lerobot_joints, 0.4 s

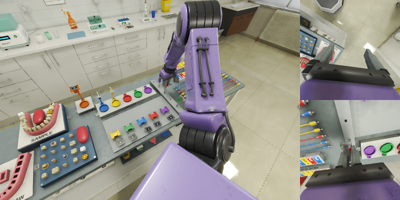R joints 147 31 -42 95 20 -40 -25, 393 -618 103, 13 -6 -99, 38 92 0, 12. L joints 161 -17 -50 107 52 -89 -29, 380 447 343, 0 0 -100, 0 100 0, 94. Torso joints 826. Base. Head -53 48. Camera 98 -63 650, 40 -53 -75, -80 -61 0
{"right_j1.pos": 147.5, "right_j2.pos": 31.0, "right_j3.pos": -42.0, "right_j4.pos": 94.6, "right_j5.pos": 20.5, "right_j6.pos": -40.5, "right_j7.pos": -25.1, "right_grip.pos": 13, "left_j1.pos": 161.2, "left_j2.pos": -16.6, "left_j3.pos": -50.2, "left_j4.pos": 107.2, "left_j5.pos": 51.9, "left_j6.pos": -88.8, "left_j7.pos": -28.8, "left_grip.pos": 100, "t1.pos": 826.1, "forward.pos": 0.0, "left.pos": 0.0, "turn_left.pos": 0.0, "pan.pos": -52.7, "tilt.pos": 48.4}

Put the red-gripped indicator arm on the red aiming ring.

{"right_j1.pos": 152.2, "right_j2.pos": 22.9, "right_j3.pos": -42.3, "right_j4.pos": 96.7, "right_j5.pos": 22.6, "right_j6.pos": -48.4, "right_j7.pos": -18.5, "right_grip.pos": 0, "left_j1.pos": 161.1, "left_j2.pos": -16.5, "left_j3.pos": -50.2, "left_j4.pos": 107.0, "left_j5.pos": 51.9, "left_j6.pos": -88.8, "left_j7.pos": -28.7, "left_grip.pos": 100, "t1.pos": 826.1, "forward.pos": -0.1, "left.pos": 0.0, "turn_left.pos": 0.0, "pan.pos": -52.7, "tilt.pos": 48.4}
